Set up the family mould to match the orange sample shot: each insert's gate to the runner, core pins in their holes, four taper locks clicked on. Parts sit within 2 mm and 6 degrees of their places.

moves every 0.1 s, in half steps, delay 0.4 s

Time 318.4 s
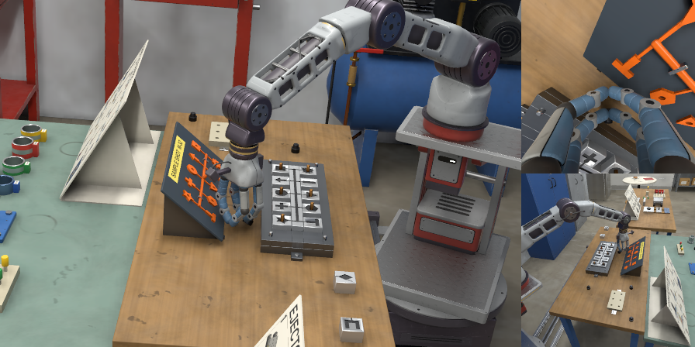C526 R511725654500600500435500576000t518495646i518508646m482507645r482494645e578629712

R495484497
R498494498m500496499
hold
hold
Rr500503499
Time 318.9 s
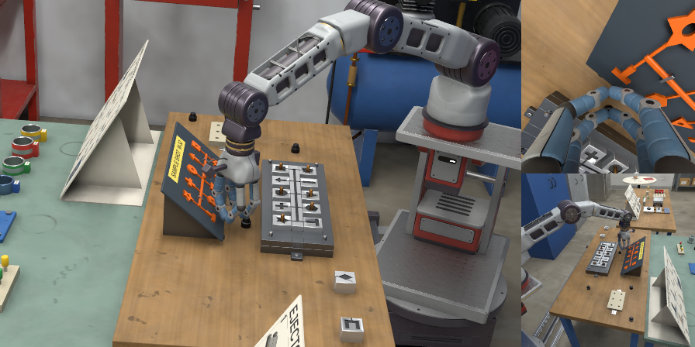C526 R509722652500600500435500576000t518495646i518508646m482507645r482494645e577631712

hold
Rt500502499i500497499m500497499
R500496500500496500500t500495500i500503500m500504500r500496501
R500490502502488500500t500483501i500515501m500517502r500483502
R501482508504472497500t500477500i500522500m500525501r500475501
R504478511505452495500t500481500i500519500
R503482518507432495500
R503490518510416496500t500497500i500504500m500504500r500496500
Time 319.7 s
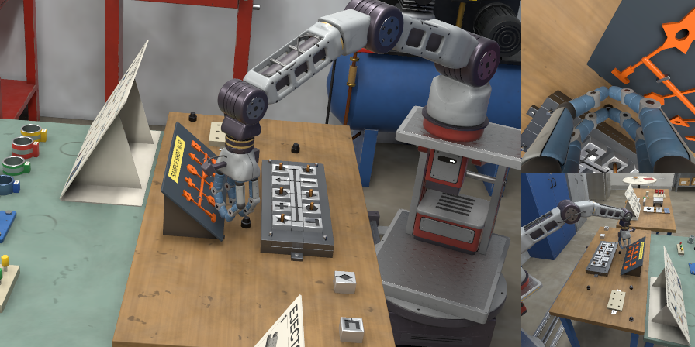C526 R508721652500600500434500575000t518493646i518508646m482507646r482493645e577631712

R503494518511408496500r500499500
R507496515514404498500t500501500m500499500r500501500
R507500515514402502500
R506500513513404504500
R506504511511406504500m500499500r500501500
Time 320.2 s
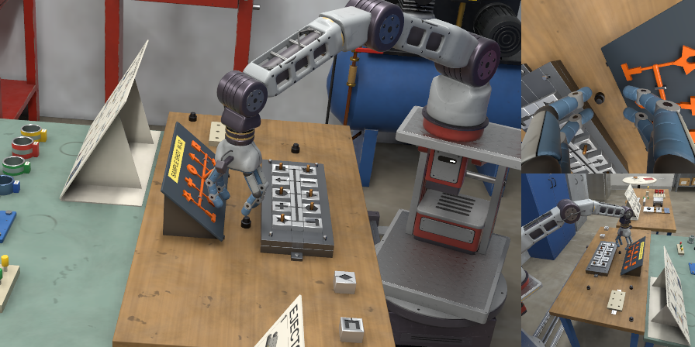C526 R509716656502600506406499534044t518470646i518530647m482531647r482469647e577630712

R507508507511410506500i500499500r500501500
R509510505509422507500m500498500r500502500
R507510505505440507500
R505506503503464504500r500501500
R504504501502482502500
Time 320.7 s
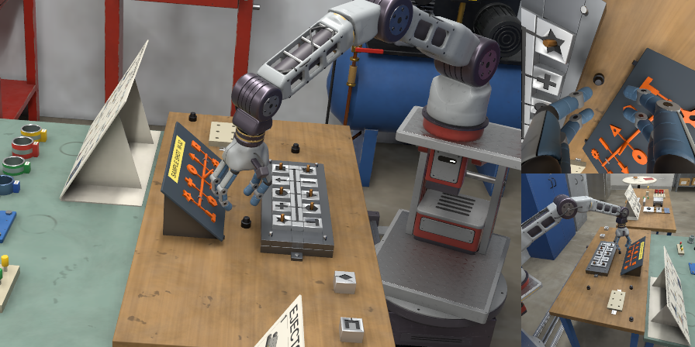C526 R510716660490598515414500448043t518470646i518530647m482531647r482469647e582623711

hold
R500500500
hold
hold
hold
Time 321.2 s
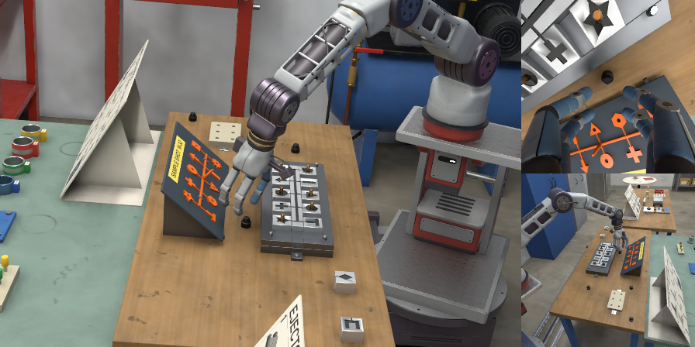C526 R512718661479597513448500415042t518470646i518529647m482529647r482471647e586616712

R500512498t500503500i500496500m500496500r500504500
R500524498t500505500i500495500m500494500r500505500
R500530498500498500500t500505500i500495500m500494500r500505500
R500528498t500505500i500495500m500494500r500505500
R500524498t500505500i500495500m500494500r500505500
R500514500t500505500i500495500m500494500r500505500
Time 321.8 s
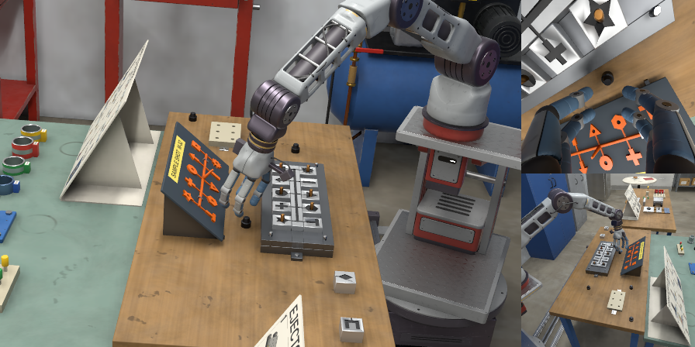C526 R512720660479597513448500414039t518472646i518527647m482527647r482473647e586617712

Rt500505500i500495500m500494500r500505500
R500502500t500505500i500495500m500494500r500505500
Rt500505500i500495500m500494500r500505500
Rt500505500i500495500m500494500r500505500
Rt500505500i500495500m500494500r500505500
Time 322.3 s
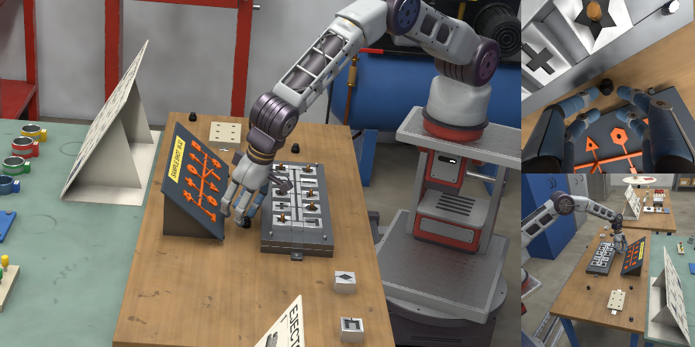C526 R512726660479597513449500414023t518480646i518520647m482518647r482480647e585620711

Rt500500501i500495500m500494500r500505500
Rt500499500i500499500m500494500r500505500
Ri500500499r500505500
Rm500497499r500505500
Rt500503499i500497499m500497499r500502499
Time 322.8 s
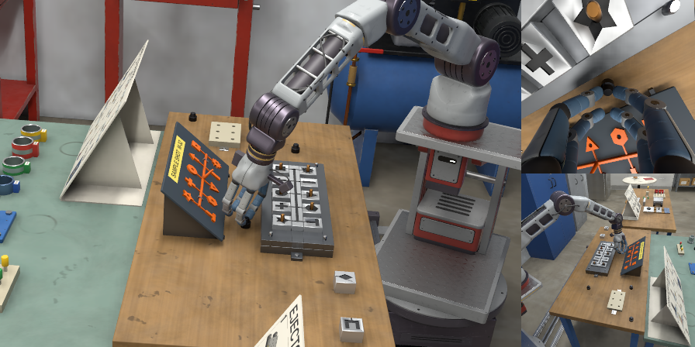C526 R512726660479597513449500414012t518486647i518514647m482509647r482487647e585620711

Rt500509497i500487496m500488494r500510495
Rt500512495i500482493m500483491r500515492
hold
Rt500511495i500483493m500484492r500515493
Rt500512495m500483491r500516492
Ri500482492
Ri500481492m500482491r500517492
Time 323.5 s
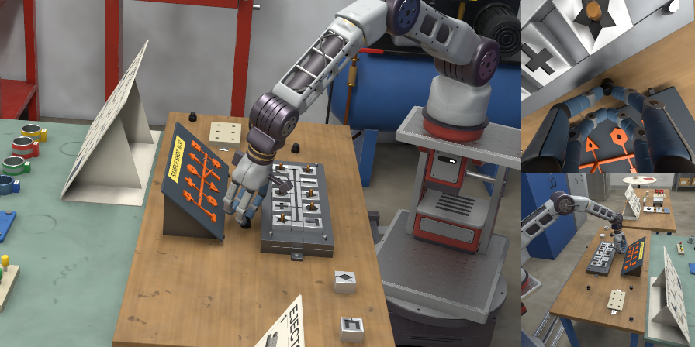C526 R512726660479597513449500414009t518487646i518512646m482504646r482493646e585620711

Rt500513494i500481491m500482490r500517491
R500494500i500480491m500481490r500518491
R502484500t500514494m500480489
R503460495500498500500i500479490r500519490
R507442484500496500500r500520490
R520438462500488500500t500515493i500478489m500479488r500520489
R534450437500478500500i500477489m500478487r500521489
R541470422500474500500i500477488
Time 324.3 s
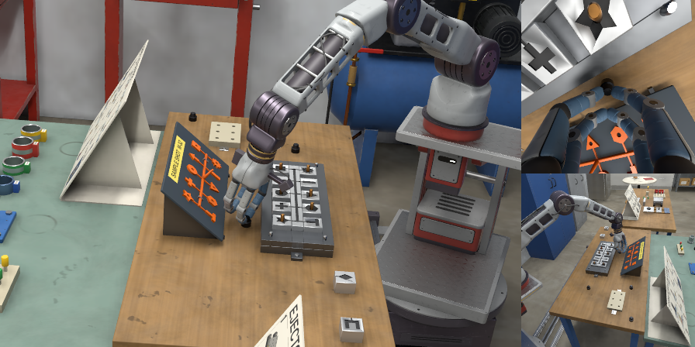C526 R512724660479597513449500414008t518488646i518512646m482503646r482493646e585619711

R542492417500472500500t500516493i500476488m500477487r500522488
R533506435500478500500t500516492m500477486
R521512460498486500500t500517492i500475487m500476486r500523487
R509514480i500474486m500476485r500524487
R503512493500498500500t500517492m500475485r500524486
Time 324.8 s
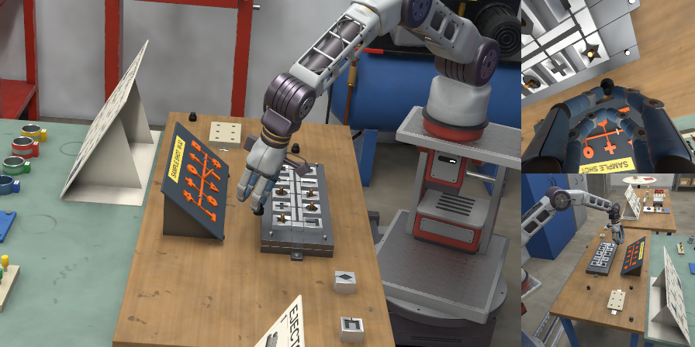C526 R518711648477597509461500408008t518488646i518512646m482503646r482493646e591616708

Rt500518491i500473485m500475484
Ri500472485m500474484r500525485
Rm500473483r500526485
Rt500519491i500471484
Rm500472482r500527484
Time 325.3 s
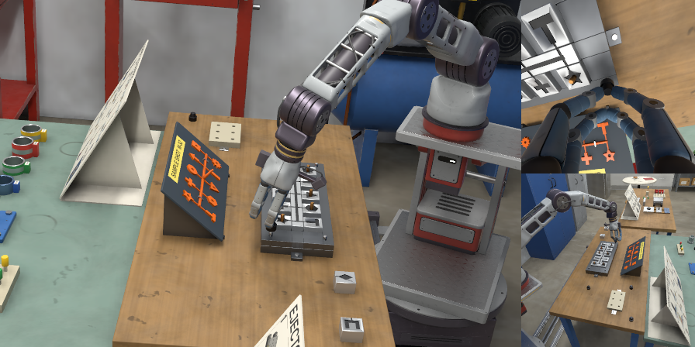C526 R523714638476597507472500404008t518488646i518512646m482503646r482493646e593620703

Rt500520490i500470483
Rm500471481r500528483
Ri500469482
Rt500521489i500468481m500470480r500529482
R500504500496498501500
R502506502494498503500
R500510502
R500514500498500500500
R500516500
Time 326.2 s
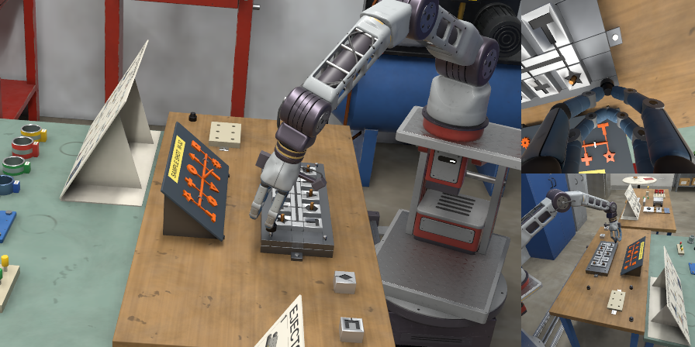C526 R523714638476597506473500404007t518488646i518512646m482503646r482493646e593620703

R500512500
R500512500
R500510500
R500514500
R500514500
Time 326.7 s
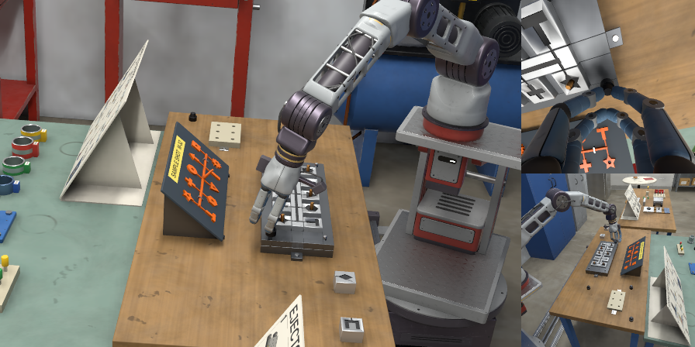C526 R523717638475597504473497404007t518488646i518512646m482503646r482493646e594619704

R500508500
R500502500
R500498500
R500494500
R500492500
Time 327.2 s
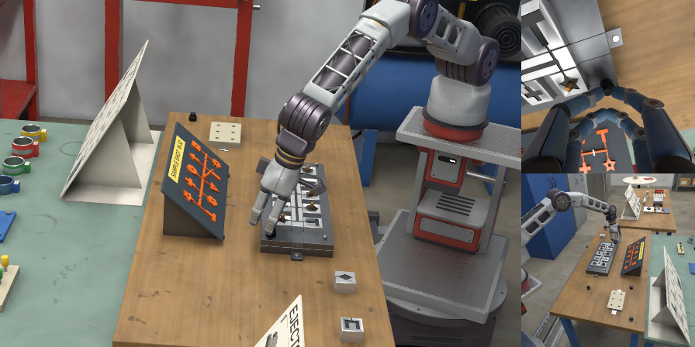C526 R523718638475597503473496404007t518488646i518512646m482503646r482493646e593619703

hold
Rt501520490i499468481
Ri499468481
Ri499468481
Ri499468481
R500500500
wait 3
Rt500519491i499471483m500473482r500527484
Rt500509496i499486494m500487493r500513494
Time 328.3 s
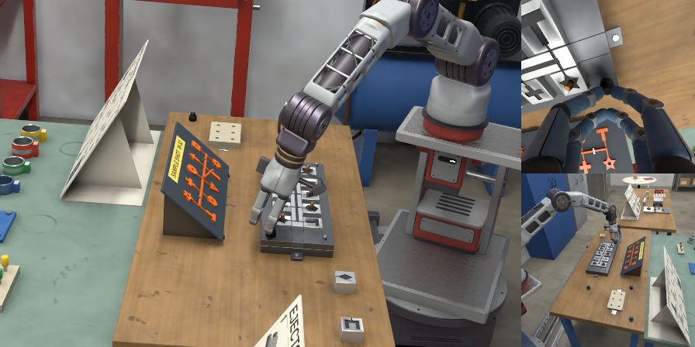C526 R523718638475597503473497404007t519488646i518511646m482503646r482493646e593619704

Rt500499500i500500501m500501500r500499500
Ri500501500m500502500r500498500
Rr500498500
Rt500500499i500500499m500501499
Rt500499500i500501500m500502500r500498500
Rt500494500i500505500m500506500r500494500
Rt500491500i500510499m500513500r500489500
Rt500489500i500511499m500517500r500487500
Rt500489500i500512500m500517500r500487500
Rm500512500r500490500
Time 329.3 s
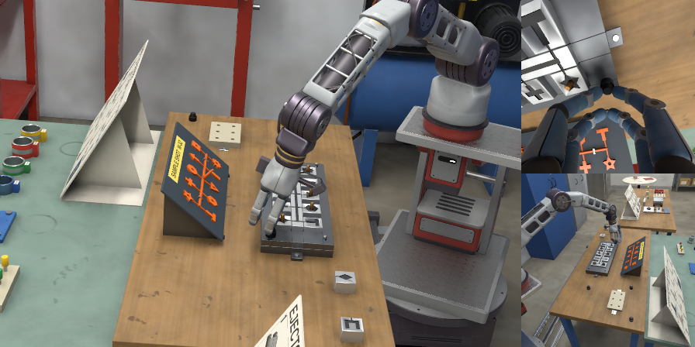C526 R523718638475597504473497404013t519485646i518514647m482507646r482489646e593619704

Rt500494501i500504501
Rt500494501
Rt500493501
Rt500492501
Rt500492501
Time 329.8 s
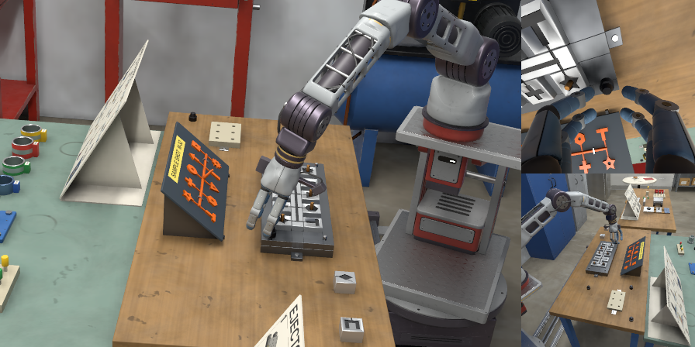C526 R523717638475597503473497404039t519474646i518528646m482527646r482473646e593619704

Rt500491502
hold
R501496508t499491502
R501490518500498500500t499490502
R497472541500492498500t500496501
R494456570499486496500t500505499
R485444600499482494500t500508499
R477446622501478492500t500506499
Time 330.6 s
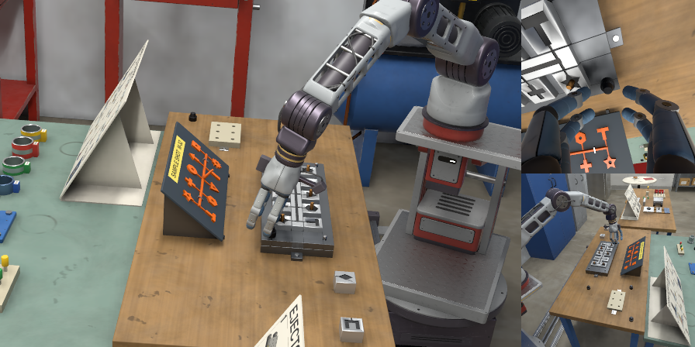C526 R523717639475597504473497404047t518465647i518529647m482529646r482471646e594619704

R470458631501474492500
R470474631501474492500
R468490629502474489500
R463498626502474489500
R461502623503472491500
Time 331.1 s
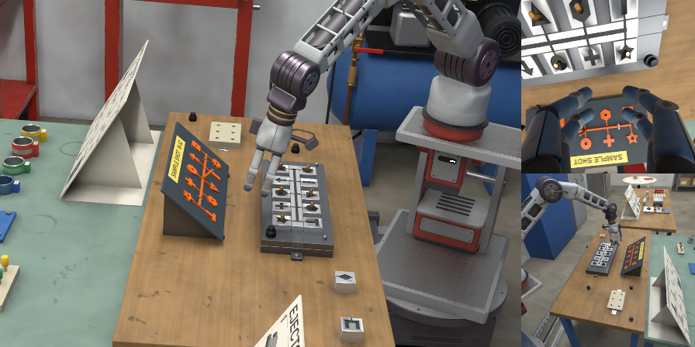C526 R519705663479598499489497401042t518470647i518529647m482529646r482471646e594602719

R458500619503472491500
R455502615505472491500
R451504614505474491500
R446512611505474493500
R440522610505474493500
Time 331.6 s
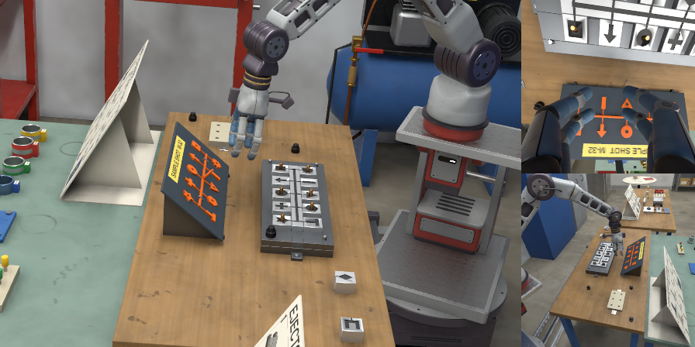C526 R510703696488599496514498401042t518470647i518529647m482529646r482471646e589592738

R439534604505474493500
R439540594505476493500
R445542570503482495500
R453542547504488497500
R463538523
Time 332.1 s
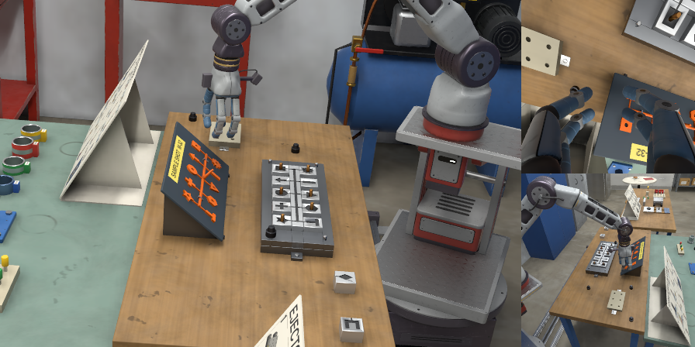C526 R496706726497600498537499407042t518470647i518529647m482529646r482471646e579596752

R468534506
R475524496500498502500
R485514496
R493504497500500500500
hold
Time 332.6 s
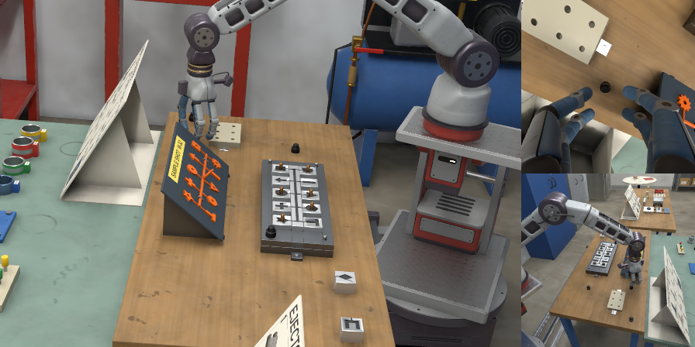C526 R484717740501600500548499412042t518470647i518529647m482529646r482471646e566609758

hold
hold
hold
R500512500t500503500i500497500m500499501r500502501
R502524500t500505500i500494500m500496501r500504501
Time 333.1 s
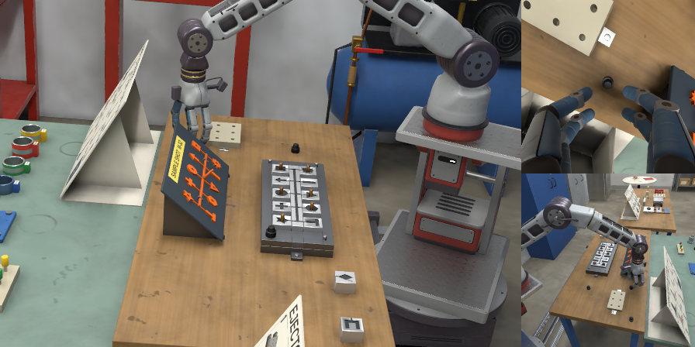C526 R481720740501600500549500413042t518470647i518529647m482529646r482471646e563614758

R502530500t500505500r500505500
R502526500t500505500i500494500m500494500r500506500
R500522500t500505500i500494500m500494500r500506500
R500514500t500505500i500494500m500494500r500505500
Rt500505500i500494500m500494500r500506500
Rt500505500i500494500m500494500r500506500
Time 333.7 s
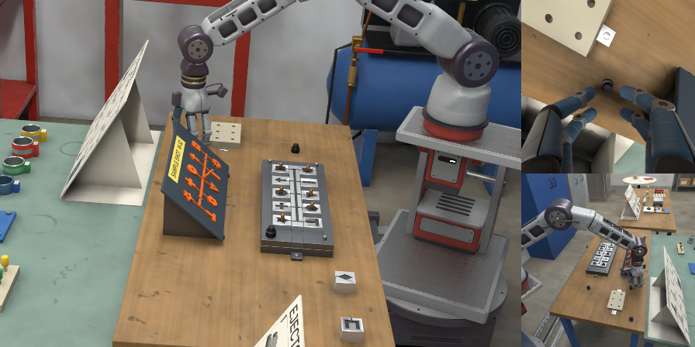C526 R481724740501600500549500413032t518476647i518524647m482525647r482475647e562615757

Rt500505500i500494500m500494500r500506500
R500500500t500505500i500494500m500494500r500506500
Rt500505500i500494500m500494500r500506500
Rt501500500i500499500m500494500r500506500
Ri500499499m500494500r500506500
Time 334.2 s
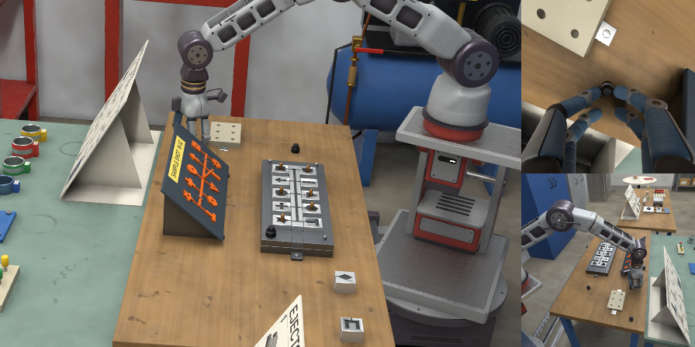C526 R481727740501600500549500413015t518484647i518515647m482516647r482483647e561617757

Rt500500499m500494499r500506499
Rt500507498i500491497m500494497r500506497
Rt500515494i500479491m500483491r500517491
Rt500522490i500468483m500473483r500526484
Rt500523488i500466480m500471481r500528482
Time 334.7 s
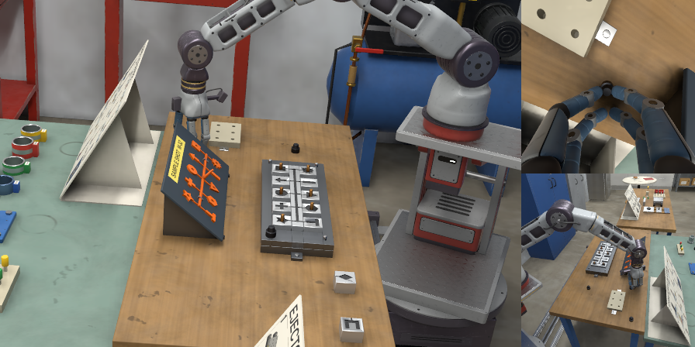C526 R481727740501600500549500413012t519485647i518513648m482508647r482492647e561617757

Rt500523488r500528482
hold
hold
R506494497
R515482493
R537458481
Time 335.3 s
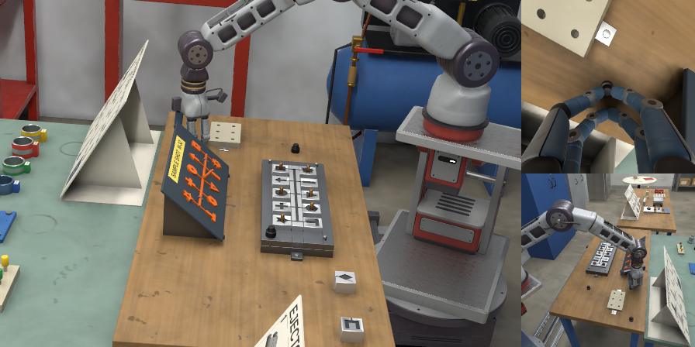C526 R481727740501600500549500413007t519488646i518511647m482505645r482495645e561617757

R564442469
R591438454
R612452444
R622472440
R618492443
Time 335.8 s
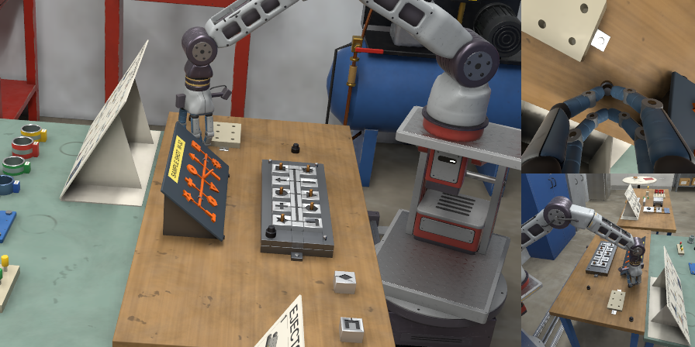C526 R485723738500600500549500413007t519488646i518511647m482505645r482495645e564612756

R601508450
R579514462498502498500
R549514477
R524508488
R507504495
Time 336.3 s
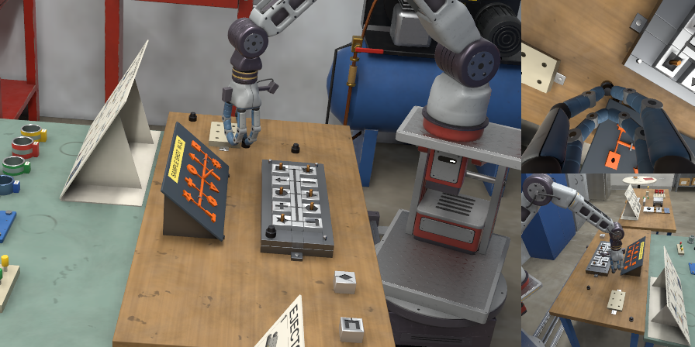C526 R513712724500600500549500413007t519488646i518511647m482505645r482495645e584591751

hold
hold
hold
hold
R500504500
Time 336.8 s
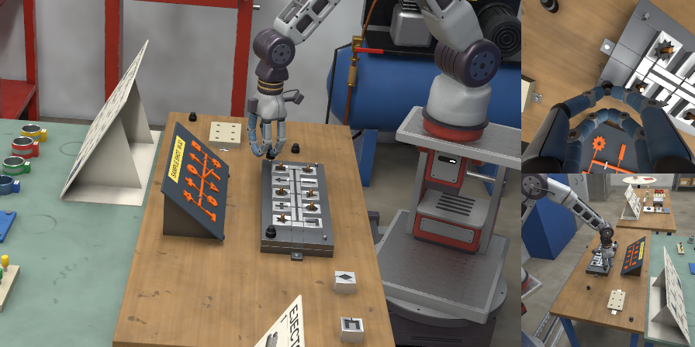C526 R526715718500600499548499412007t519488646i518511647m482505645r482495645e589588748

R500510500498498500500
R500512498
R500512500
R500514500
R500514500
R500512500
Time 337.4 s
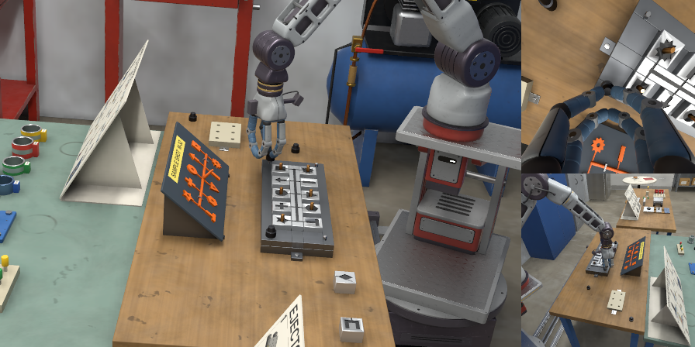C526 R526716718500600498549498413007t519488646i518511647m482505645r482495645e588588748

R500514500
R500516500
hold
R500510500
R500504500
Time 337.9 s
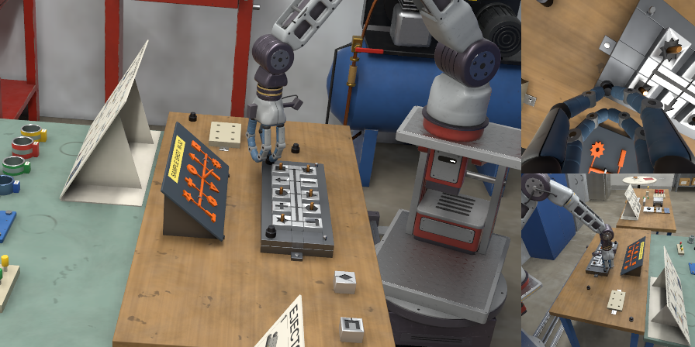C526 R525719718500600498549498413007t519488646i518511647m482505645r482495645e587590747

R500500500
R500496500
hold
hold
hold
R500494500
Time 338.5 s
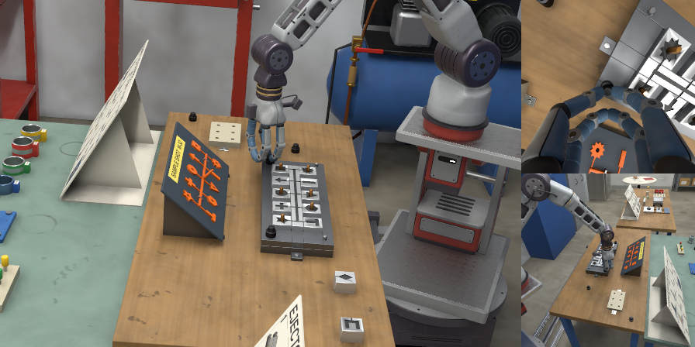C526 R525718718501600498549498413007t519488646i518511647m482505645r482495645e587590747

hold
R500494500
hold
hold
R500500500
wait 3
Rt500514494i500478489m500482490r500518490
Rt500502499i500496499m500497499r500503499
Rt500499500i500501500m500501500r500499500
Rm500501500r500499500
Rt500500499i500501499m500501499r500499499
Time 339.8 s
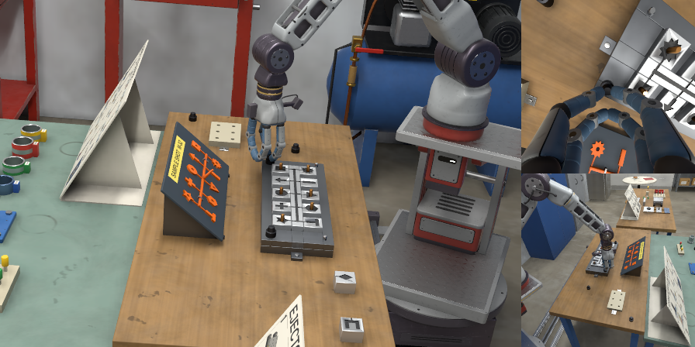C526 R525718718500600498549498413007t519488646i518511647m482505645r482495645e587589747

Rt500500499m500501499r500499499
Rt500496500i500504500m500503500r500496500
Rt500491500i500508500m500510501r500490501
Rt500489500i500510499m500514501r500486501
Rt500489500i500510499m500516501r500485501
Rt500491501i500509500m500513501r500487501
Rt500496500i500506500
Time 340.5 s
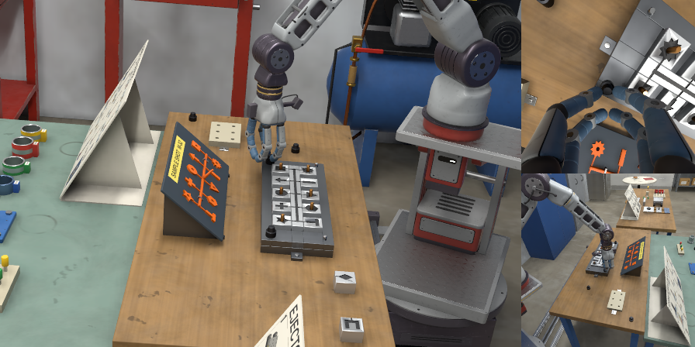C526 R525718718500600498549498413016t519483646i518516647m482509645r482490645e587589747

Rt500499500r500496500
Rt500501500m500502500
hold
hold
hold
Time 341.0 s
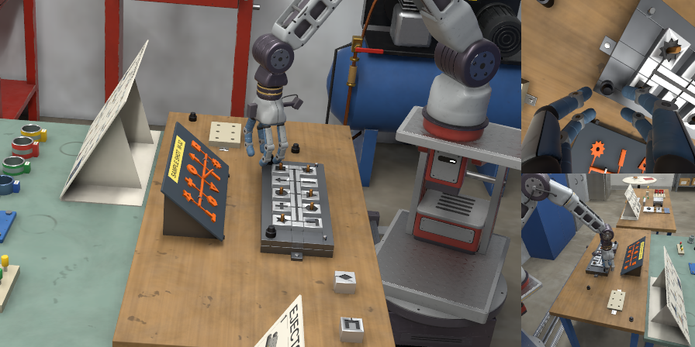C526 R525718718500600498549498413042t519470646i518528647m482528647r482472647e587589747

hold
R498498502
R497492505
R489484516
R474476539
R456476564
R442482585
R432490599
R427496606
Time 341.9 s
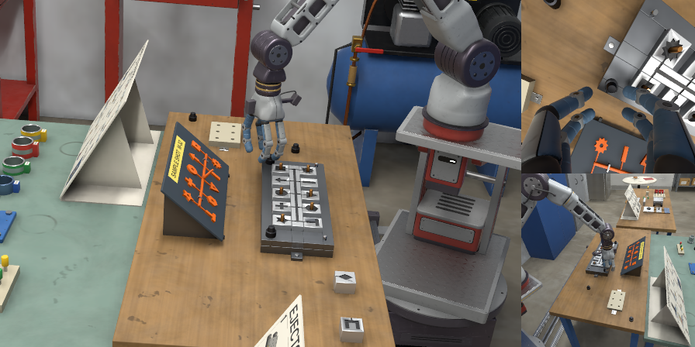C526 R524716720500600498549498413042t519471647i518529647m482529647r482471647e588589748

R426500608502500500500
R426500608
R426502608502500502500
R428506610
R428514608
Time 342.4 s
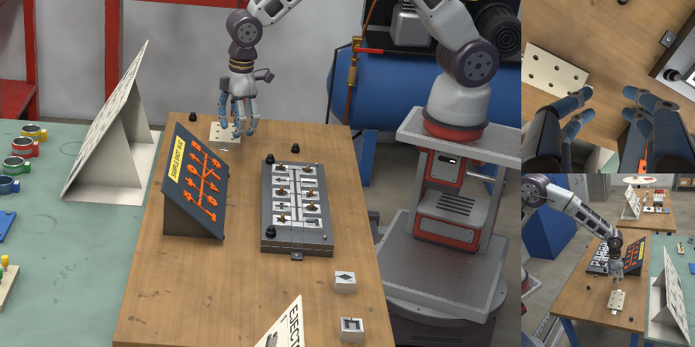C526 R507713745501600498549498413042t519471647i518529647m482529647r482471647e581591760

R427520606502500502500
R432524597
R445524583
R460520560
R478512534
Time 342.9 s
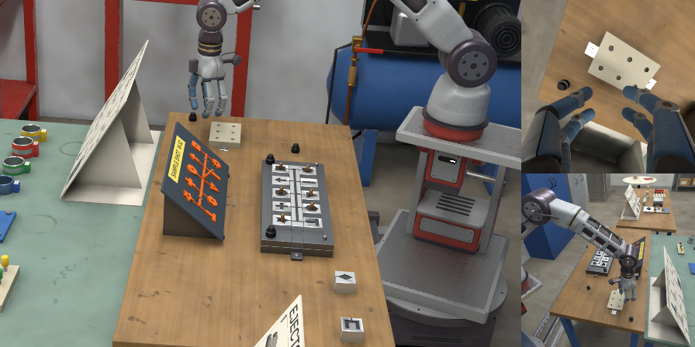C526 R487714774501600499549499413042t519471647i518529647m482529647r482471647e569601774

R490506514
R497502505
hold
R500500500
hold
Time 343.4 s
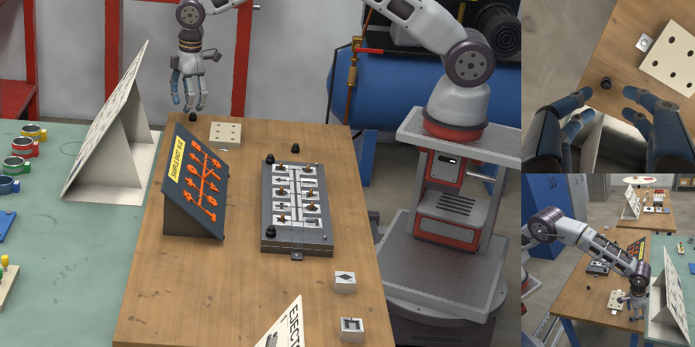C526 R476719790500600499549499413042t519471647i518529647m482529647r482471647e561614784

hold
R500512500t500503500i500497500m500496500r500503500
R502524500t500505500i500495500m500494500r500505500
R502530498502500500500t500505500i500495500r500505500
R502526498t500505500i500495500m500494500r500505500
R500520498t500505500i500495500m500494500r500505500
R500512500t500505500i500495500m500494500r500505500
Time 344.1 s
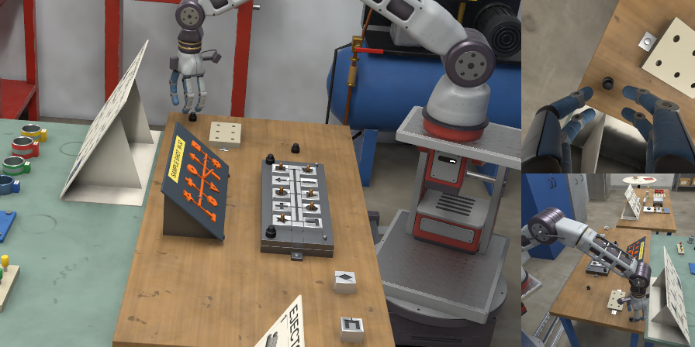C526 R476721791500600500549500413039t519473647i518528647m482527647r482473647e560615784

R500506500t500505500i500495500m500494500r500505500
Rt500505500i500495500m500494500r500505500
Rt500505500i500495500m500494500r500505500
Rt500505500i500495500m500494500r500505500
Rt500505500i500495500m500494499r500505500
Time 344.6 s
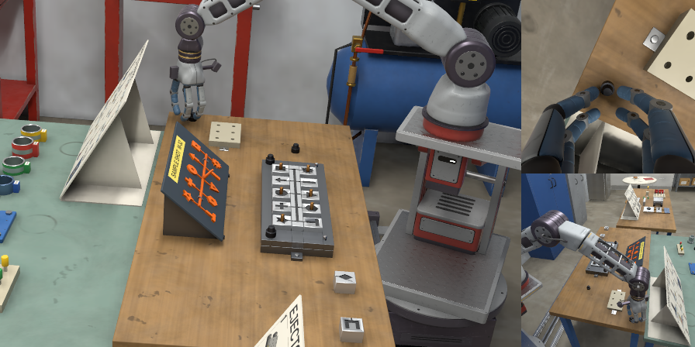C526 R476726790500600500549500413023t519481647i518520647m482518647r482480647e559618784

Rt500502500i500495500m500494499r500505500
Rt500499500i500500499m500494500r500505500
Ri500500499r500505500
Rr500505500
Rt500502499i500498499m500498499r500502499
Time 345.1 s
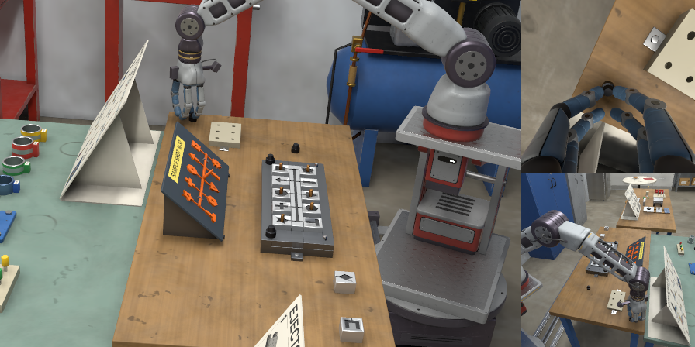C526 R476727790500600500549500413011t519487647i518514647m482509647r482488647e559618784

Rt500511496i500486495m500486493r500513494
Rt500518491i500475488m500475485r500524486
Rt500522488i500469482m500469479r500530480
Rt500521489i500470483r500529481
Ri500470483m500471480
Rt500518491i500473486m500474484r500526485
Rt500512495i500482492m500483490r500517491
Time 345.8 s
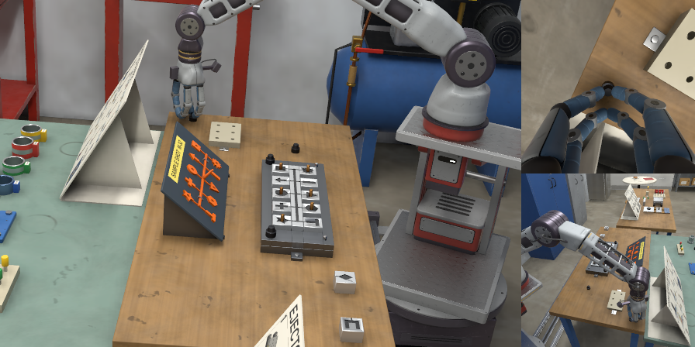C526 R476727790500600500549500413008t519488646i518512646m482504646r482493646e559618784

R504494497500502500500t500509497i500486495m500486494r500513494
R510486490500504500500
R530466472500510500500i500486494m500486493
R549448455500514500500
R570438435500520500500t500511495i500484493m500484492r500515493
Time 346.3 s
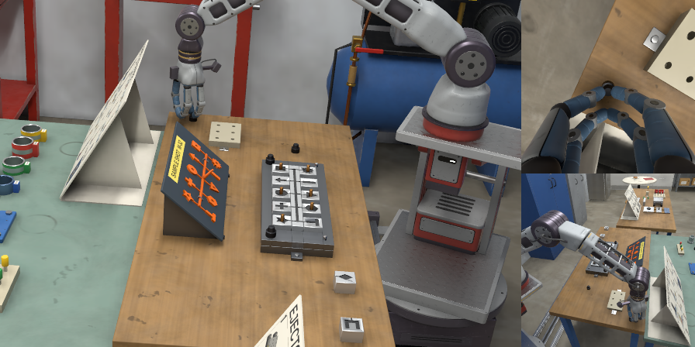C526 R476727790500600500549500413007t519489646i518512646m482504646r482493646e559618784

R586440422500526500500t500513493i500481491m500481489r500518490
R596450412500528500500t500511495i500484493m500484492r500515493
R598466412500528498500t500513494i500481491m500481489r500518490
R598484412500530498500t500515493i500478489m500479487r500521488
R598494412498530498500t500517492i500475487m500476485r500524486
